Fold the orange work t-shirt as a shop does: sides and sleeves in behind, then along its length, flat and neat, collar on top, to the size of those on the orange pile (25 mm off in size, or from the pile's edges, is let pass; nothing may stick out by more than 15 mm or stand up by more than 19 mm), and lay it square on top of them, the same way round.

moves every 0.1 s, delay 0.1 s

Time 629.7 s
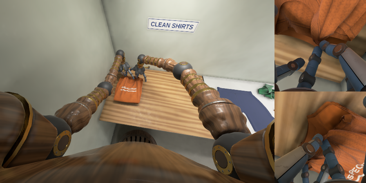C560 R500716427485599509450501413000t500495681i616500677m500512684r384500677e566603343 L465716435508600497442502418000t500511682i615500677m500493683r384500677e442637333 E505560

R501502500501501499500 L500502501
R502502500 L499501501501500500500
R502501500501500500500 L499501500
hold
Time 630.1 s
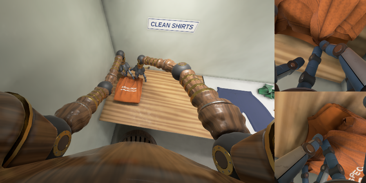C560 R500718428486599510450502414000t500495681i616500677m500512684r384500677e565604342 L465718436508600498442503418000t500511682i615500677m500493683r384500677e442637334 E505560

R501499499 L501499499
hold
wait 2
R501499499 L500500499501500500500
R502500500501500500500 L499501501
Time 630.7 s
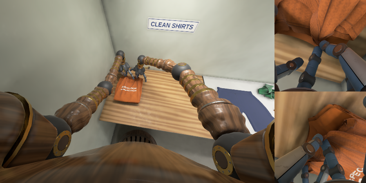C560 R500718428486598510450502414000t500495681i616500677m500512684r384500677e565605342 L465718436508600498442503418000t500511682i615500677m500493682r384500677e442637334 E505560

R503500500 L499500501
R503500501501500500500 L499499501
R503500501 L499500501501500500500
R503500500 L498500501
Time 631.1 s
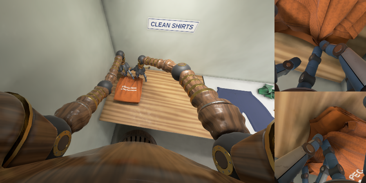C560 R501718430486598511450503414000t500495681i616500677m500512684r384500677e565605342 L464719437508600499442503418000t500511682i615500677m500493682r384500677e442636334 E505560

R502499500501500500500 L498499501
R502499500 L499498501501500500500
R503499500 L499498501
R503499500501500500500 L499499501501500500500
